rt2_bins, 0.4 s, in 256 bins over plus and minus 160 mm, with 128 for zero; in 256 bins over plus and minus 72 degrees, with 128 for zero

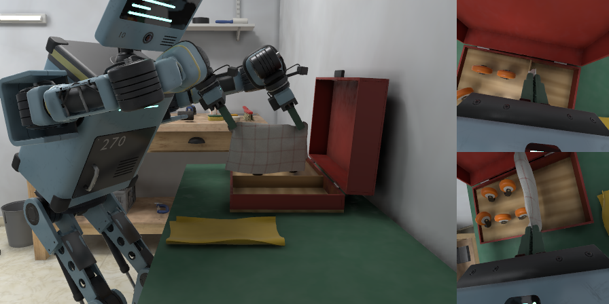R 429 111 1012, 40 35 -85, 48 -87 -13, 3. L 604 207 1010, 39 35 -85, 48 -87 -13, 3. Base. Camera 962 -874 1150, -47 86 -19, 88 48 0

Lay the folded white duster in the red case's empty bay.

0 134 131 128 127 128 128 255 133 131 128 127 128 128 255 128 128 128
